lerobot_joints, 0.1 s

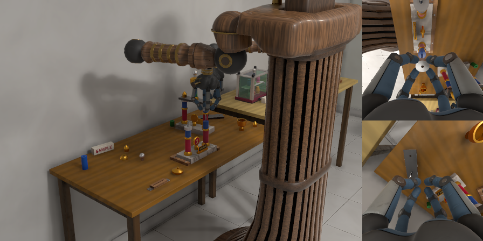R joints 64 78 -98 92 79 -83 -66, 688 -449 887, -1 2 -100, -9 100 2, 20, tips 0 -20 179, 20 0 179, 0 20 179, -20 0 178. L joints 16 89 -101 123 83 -82 -27, 447 -74 964, 1 1 -100, 70 71 1, 35, tips 0 27 179, 27 0 178, 0 -28 178, -27 0 179. Torso joints 354. Base. Camera -878 1619 1713, 62 -70 -36, -75 -66 -1
{"right_j1.pos": 63.9, "right_j2.pos": 78.2, "right_j3.pos": -97.7, "right_j4.pos": 91.5, "right_j5.pos": 78.7, "right_j6.pos": -82.7, "right_j7.pos": -66.3, "right_grip.pos": 10, "right_thumb_x.pos": 0.0, "right_thumb_y.pos": -19.5, "right_thumb_z.pos": 179.2, "right_index_x.pos": 19.5, "right_index_y.pos": 0.0, "right_index_z.pos": 178.5, "right_middle_x.pos": 0.2, "right_middle_y.pos": 19.6, "right_middle_z.pos": 178.6, "right_ring_x.pos": -19.8, "right_ring_y.pos": -0.3, "right_ring_z.pos": 178.3, "left_j1.pos": 16.2, "left_j2.pos": 88.7, "left_j3.pos": -100.8, "left_j4.pos": 122.6, "left_j5.pos": 82.7, "left_j6.pos": -82.5, "left_j7.pos": -27.4, "left_grip.pos": 18, "left_thumb_x.pos": 0.0, "left_thumb_y.pos": 26.7, "left_thumb_z.pos": 178.6, "left_index_x.pos": 27.1, "left_index_y.pos": -0.1, "left_index_z.pos": 178.1, "left_middle_x.pos": -0.3, "left_middle_y.pos": -27.7, "left_middle_z.pos": 178.3, "left_ring_x.pos": -27.1, "left_ring_y.pos": 0.2, "left_ring_z.pos": 178.6, "t1.pos": 353.9, "forward.pos": 0.0, "left.pos": 0.0, "turn_left.pos": 0.0}

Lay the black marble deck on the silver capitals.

{"right_j1.pos": 60.1, "right_j2.pos": 76.5, "right_j3.pos": -98.1, "right_j4.pos": 82.9, "right_j5.pos": 77.3, "right_j6.pos": -80.1, "right_j7.pos": -71.2, "right_grip.pos": 10, "right_thumb_x.pos": 0.0, "right_thumb_y.pos": -20.1, "right_thumb_z.pos": 179.5, "right_index_x.pos": 19.4, "right_index_y.pos": 0.0, "right_index_z.pos": 178.2, "right_middle_x.pos": 0.2, "right_middle_y.pos": 19.7, "right_middle_z.pos": 179.4, "right_ring_x.pos": -20.2, "right_ring_y.pos": -0.3, "right_ring_z.pos": 178.4, "left_j1.pos": 16.1, "left_j2.pos": 88.6, "left_j3.pos": -100.8, "left_j4.pos": 122.6, "left_j5.pos": 82.5, "left_j6.pos": -82.3, "left_j7.pos": -27.4, "left_grip.pos": 10, "left_thumb_x.pos": 0.0, "left_thumb_y.pos": 24.4, "left_thumb_z.pos": 177.8, "left_index_x.pos": 22.4, "left_index_y.pos": -0.2, "left_index_z.pos": 176.0, "left_middle_x.pos": -0.4, "left_middle_y.pos": -23.8, "left_middle_z.pos": 177.3, "left_ring_x.pos": -23.1, "left_ring_y.pos": 0.1, "left_ring_z.pos": 177.0, "t1.pos": 354.0, "forward.pos": 0.0, "left.pos": 0.0, "turn_left.pos": 0.0}
